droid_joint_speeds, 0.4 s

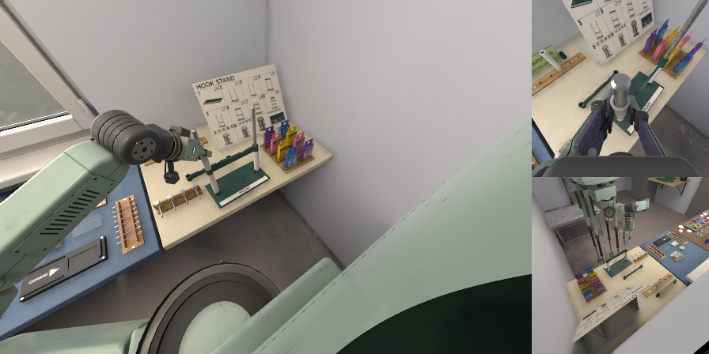R joints -69 90 67 136 89 66 156, 653 -103 223, 46 -49 -74, -72 -69 0, 19. Torso joints 617. Base. Camera 219 -42 591, 53 -35 -77, -56 -83 0

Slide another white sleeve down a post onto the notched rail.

[0.00, 0.00, 0.00, 0.00, 0.00, 0.00, 0.00, 0.72, 0.000, 0.000, 0.000, 0.000]
